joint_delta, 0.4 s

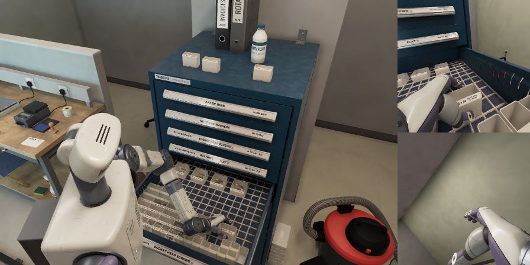R joints 50 98 41 105 103 -80 97, 244 -395 1001, 71 71 -6, 70 -67 25, 96, tips 15 -12 123, 21 106 124, 4 106 125, -13 107 122, -28 104 102. L joints 24 46 -83 92 -27 -71 158, 471 293 55, 53 -13 -84, -54 -82 -21, 37, tips 15 -19 124, 22 -71 125, 5 -69 125, -12 -67 121, -28 -90 109. Torso joints 870. Base. Camera 294 -518 1277, 5 80 -60, 100 -7 -2

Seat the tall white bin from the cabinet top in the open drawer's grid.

R501498500502499499501500 L512507487504513510512485t497481496i500509498m500504499r500503499l500500500 T501 B500500500
